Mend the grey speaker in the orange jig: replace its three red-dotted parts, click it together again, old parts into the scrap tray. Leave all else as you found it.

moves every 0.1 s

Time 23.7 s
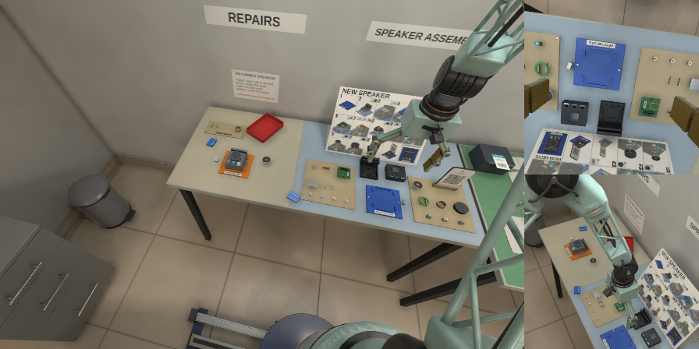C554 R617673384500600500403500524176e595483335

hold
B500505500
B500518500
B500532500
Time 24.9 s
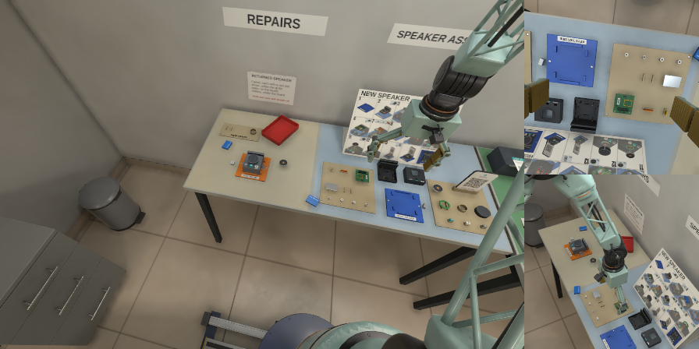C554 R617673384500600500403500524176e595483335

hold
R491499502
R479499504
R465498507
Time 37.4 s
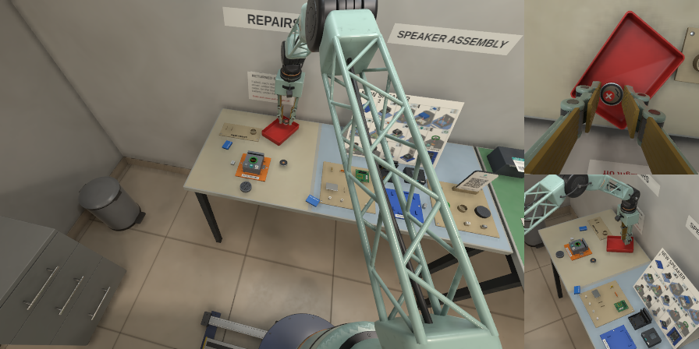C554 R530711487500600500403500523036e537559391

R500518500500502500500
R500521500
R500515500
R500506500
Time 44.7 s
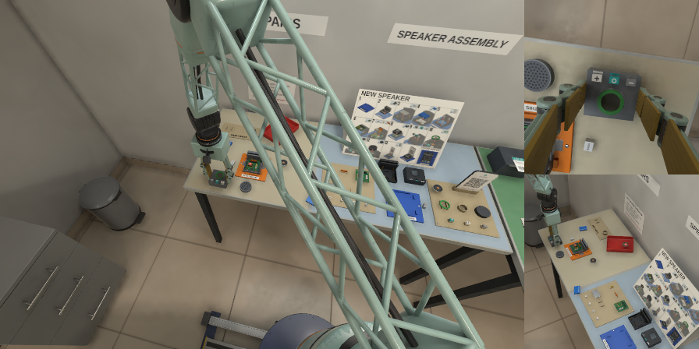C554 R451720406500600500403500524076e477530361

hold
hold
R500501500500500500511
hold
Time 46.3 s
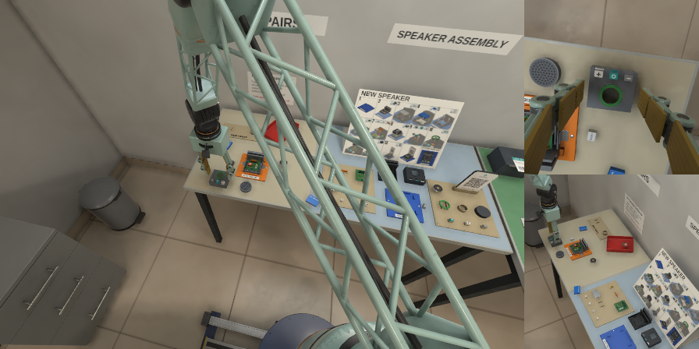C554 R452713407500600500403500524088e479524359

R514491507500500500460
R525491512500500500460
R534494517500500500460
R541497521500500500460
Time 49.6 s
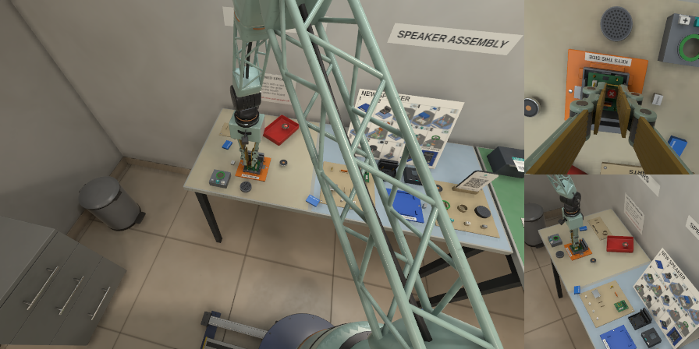C554 R485712423500600500403500524019e503525370

R503467505
R510468514
R519476527
R525489536
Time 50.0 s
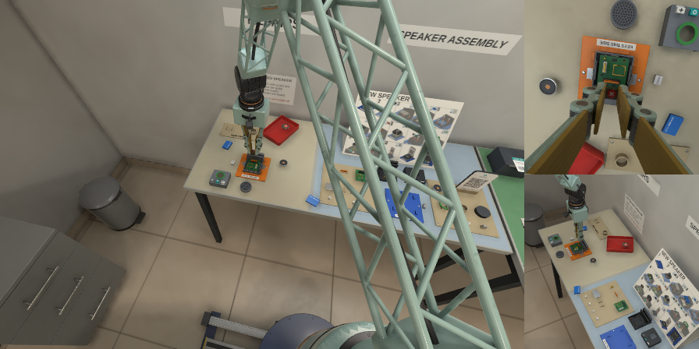C554 R491700431500600500403500524019e508517367

R528499541499501500500
R529505542
R529509542
R529512541
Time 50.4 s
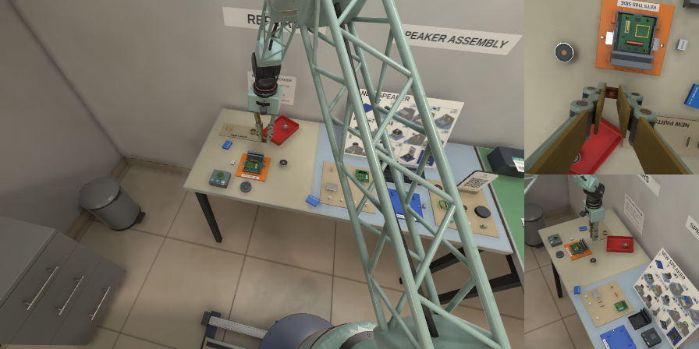C554 R503702449500600498403500524019e519526375

R529513542
R529515541
R528515540503501500500
R527516540
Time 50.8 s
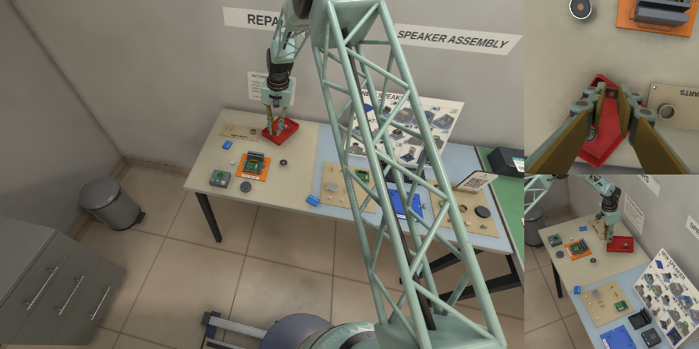C554 R516708466499600498403500525019e527539383

R526516537
R522515531
R515511522
R508506513
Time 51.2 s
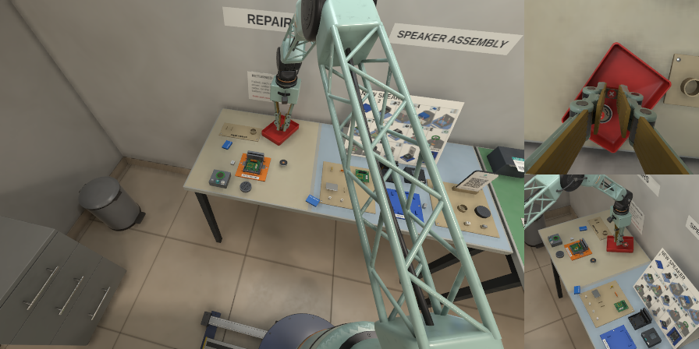C554 R524713477499600499403500525019e534552388

R503503506502500499500
hold
hold
hold
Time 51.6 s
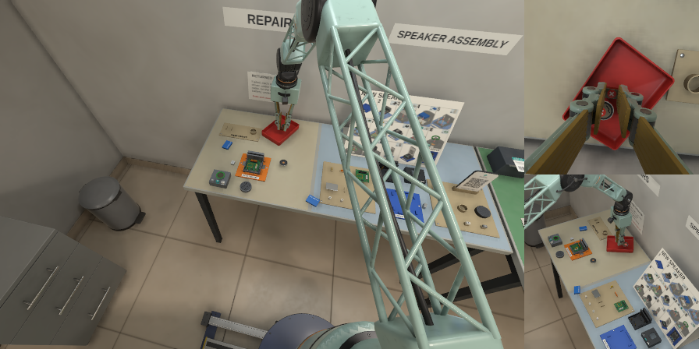C554 R525713478500600500403500525019e534553389

R500509500
R500517500
R500520500
R500515500
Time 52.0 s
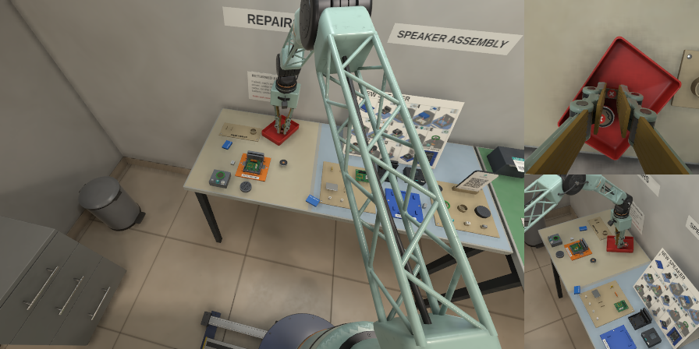C554 R525720478500600499403500525019e534557390

R500508500
hold
hold
R500500500500500500510
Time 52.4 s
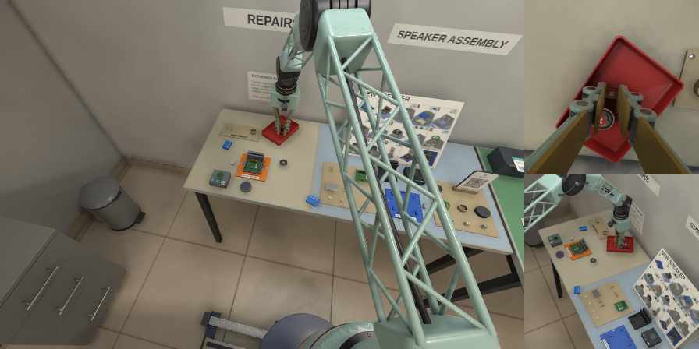C554 R525721478500600500403500525019e534558390

R500500500500500500508
hold
hold
R500495500
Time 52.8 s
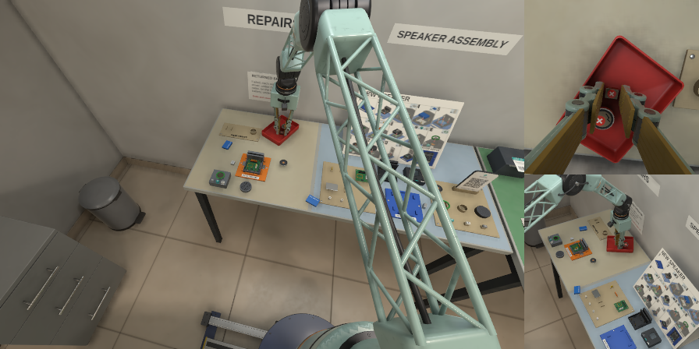C554 R525721478500600500403500525027e534558390

R500487500
R499477500
R499469499
R495470490
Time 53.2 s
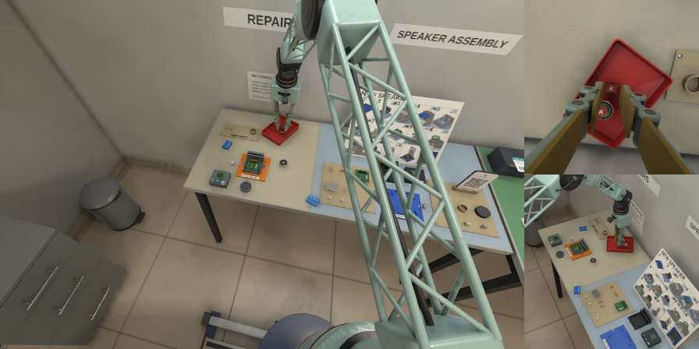C554 R525712478500600500403500525027e534551388

R488476477
R481486465
R477492459
R476496457
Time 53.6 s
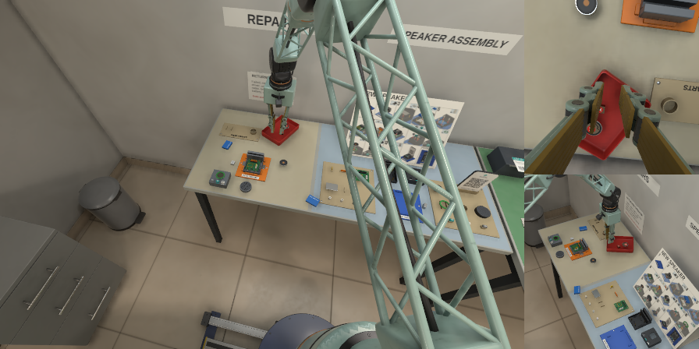C554 R516705462500600502403499525027e529536382

R475498456498499500500
R476501455
R476503455
R476504456
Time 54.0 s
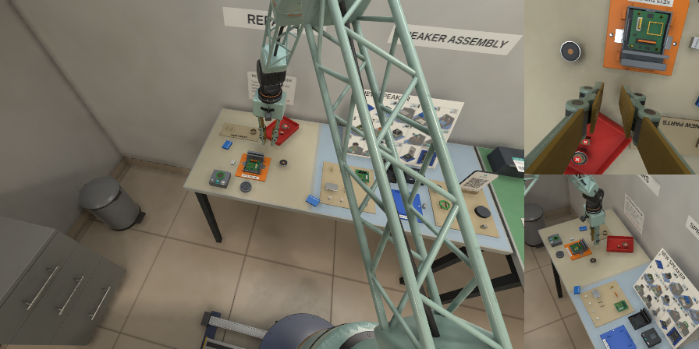C554 R505705443500600502403500524027e521526375

R475505456498499500500
R476507458
R478509459
R482511467
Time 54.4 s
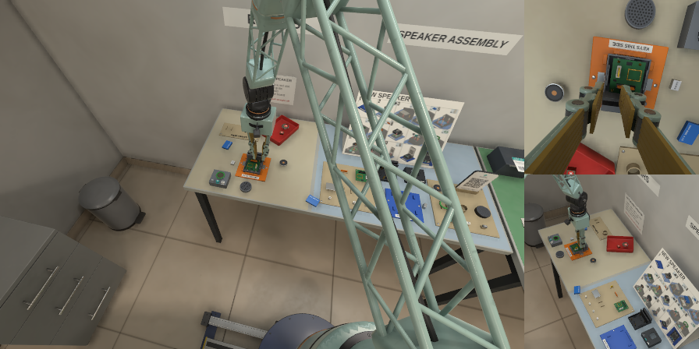C554 R496708427500600502403500524027e511520370

R488510478
R494508489
hold
hold
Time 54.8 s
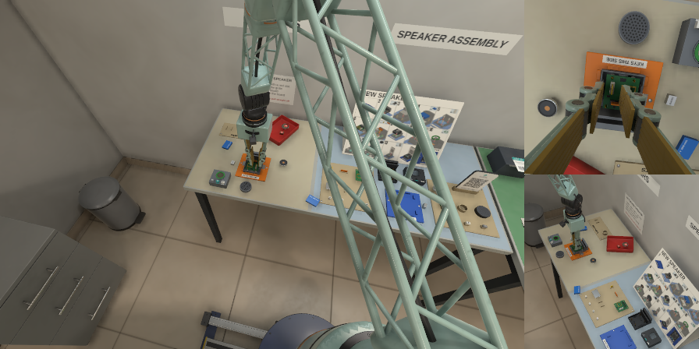C554 R492711421500600501403500524027e508521369

R500500500
hold
R500501500500500500484
R500503500
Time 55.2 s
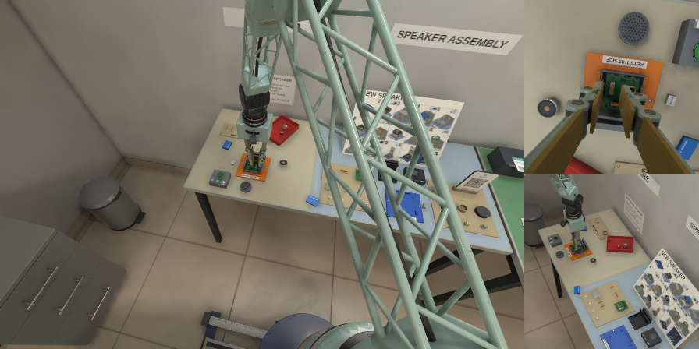C554 R492711421500600500403500524027e508521369

R500507500
R500511500
R500513500
R500510500
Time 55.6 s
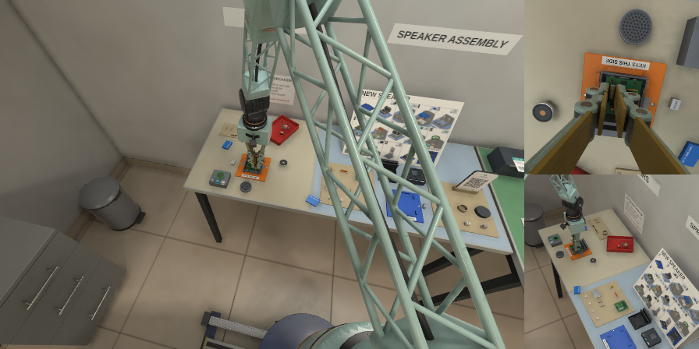C554 R492716421500600500403500524011e507525371

R500506500
hold
hold
hold
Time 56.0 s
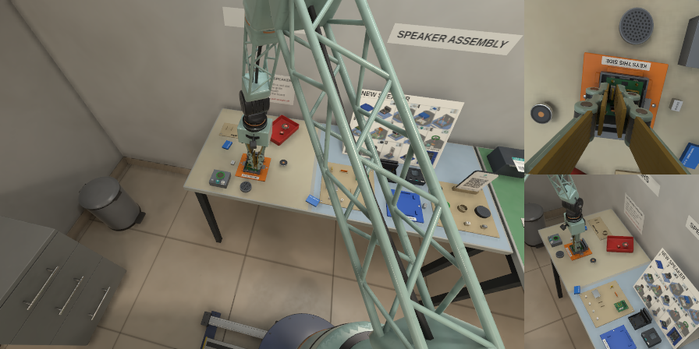C554 R492717421500600500403500524011e507526372

hold
R500500500500500500489
hold
hold
hold
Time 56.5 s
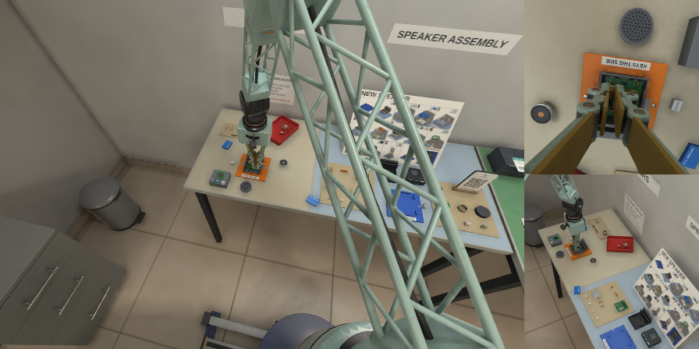C554 R492717421500600500403500524006e507526372

hold
hold
R500499500
R500492500
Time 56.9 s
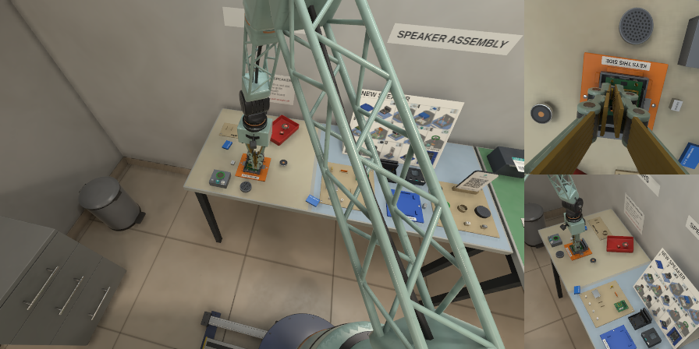C554 R492717420500600500403500524006e507526372

R499484501
R493478502
R485476504
R471483507
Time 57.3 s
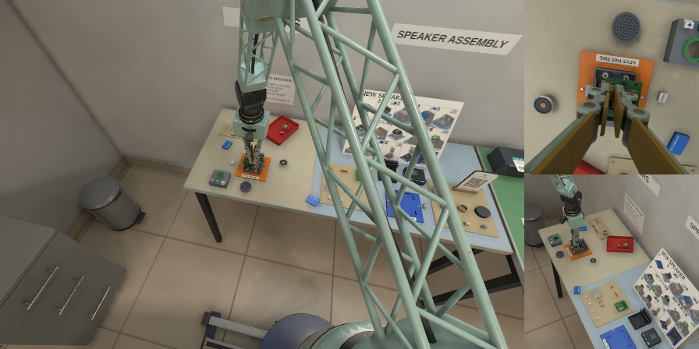C554 R487707422500600501403500524006e506520368

R459492510
R452503511
R452508511
R454514511
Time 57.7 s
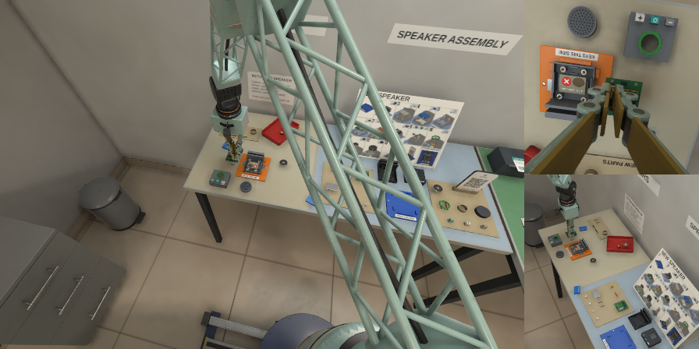C554 R468708427502600499403502524006e494525367

R456519511
R463525509
R473529507
R485527503
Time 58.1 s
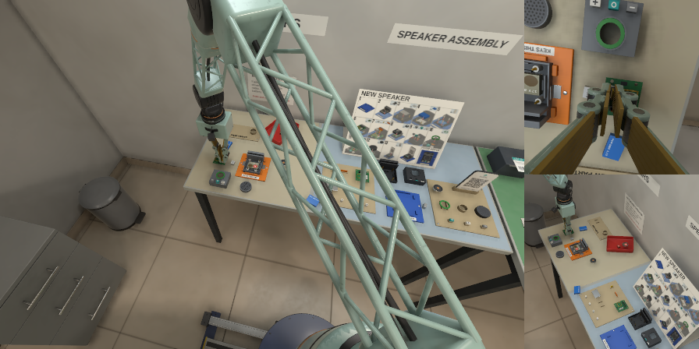C554 R453719431502600499403502524006e484538368

R496521501
R501511500
hold
hold
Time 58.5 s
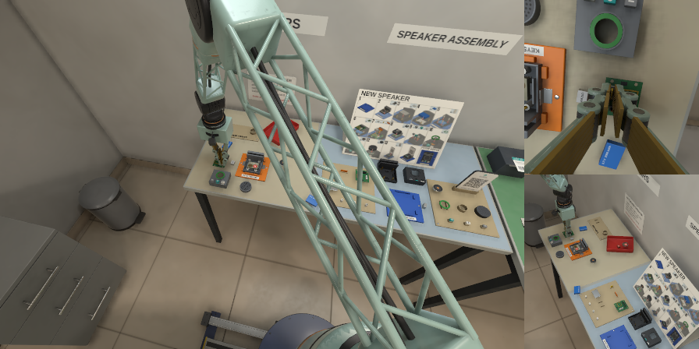C554 R453723431500600500403500524006e483542370

hold
R500501500500500500510
R500500500500500500505
hold
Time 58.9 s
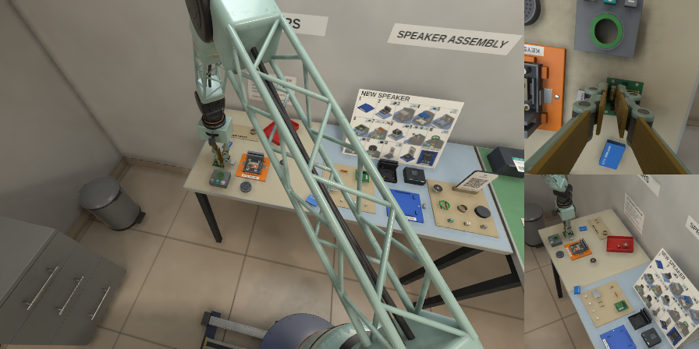C554 R453723431500600500403500524011e483542370

hold
hold
R500495500
R500489500
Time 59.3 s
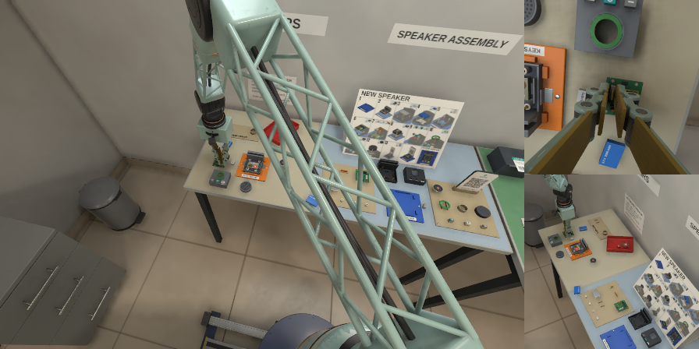C554 R453723431500600500403500524011e483541370

R500487500
R500489500
R500494500
hold
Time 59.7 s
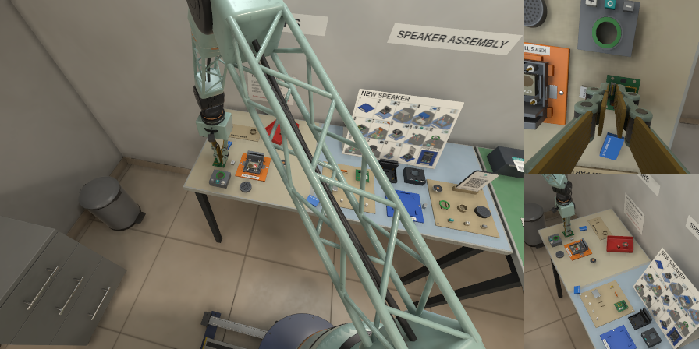C554 R453718431500600500403500524011e484538368

hold
R500491500500496500540
R502480500500490500540
R509470502500479500540
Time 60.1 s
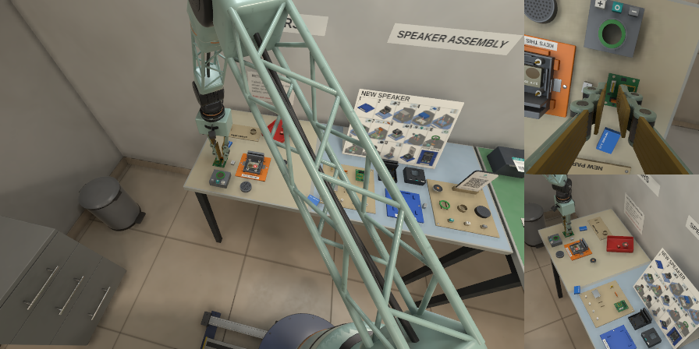C554 R454712431500600501401500513025e484534367

R518467505499469500540
R526470508499464500540
R532476509499464500537
R536485510499465499500
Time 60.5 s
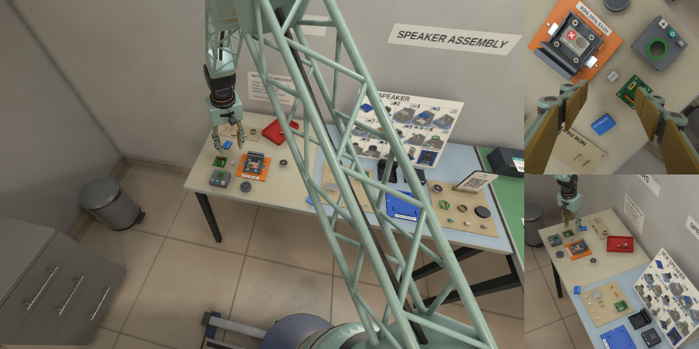C554 R464701433499600500406500467076e493524366

R539489511500465499500
R540494511500465499500
R540501511500465499500
R539506511500464499500
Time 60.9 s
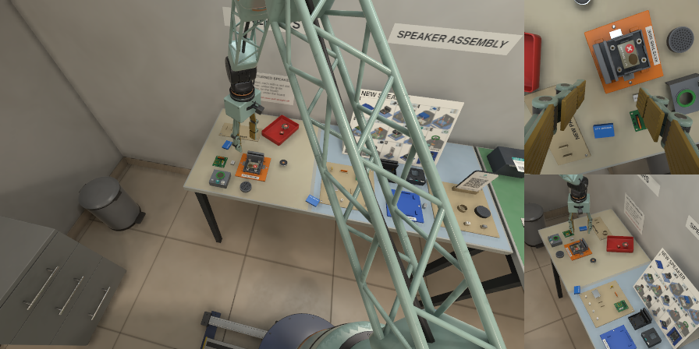C554 R481698438499600500436500423084e505521368

R534514510500466499500
R526523508500469499500
R515533504500479499500
R506539501
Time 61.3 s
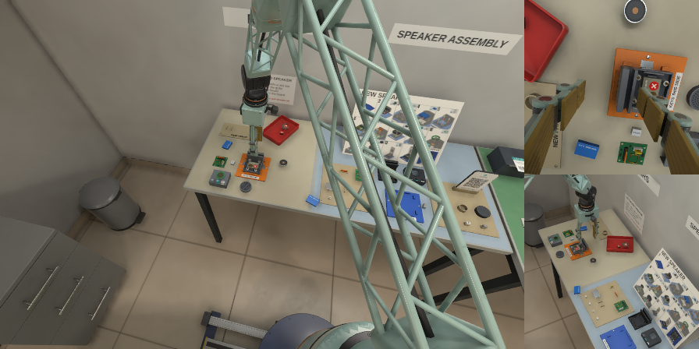C554 R493710441499600499477499403084e512528374

R501534500
R499524500
R499512500
R500505500
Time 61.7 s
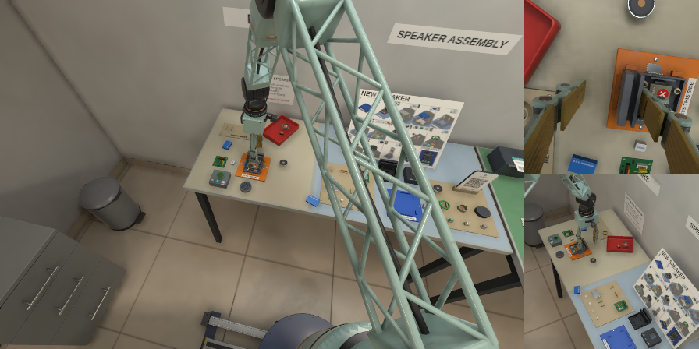C554 R493719441500600500476500403084e510537378

hold
hold
R499500497
R498500495
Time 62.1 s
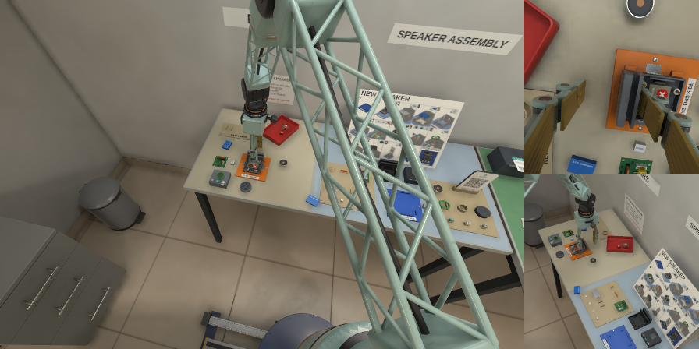C554 R492719440500600500476500403083e510536378

R498497496
R499495497
R500494497
R500494496
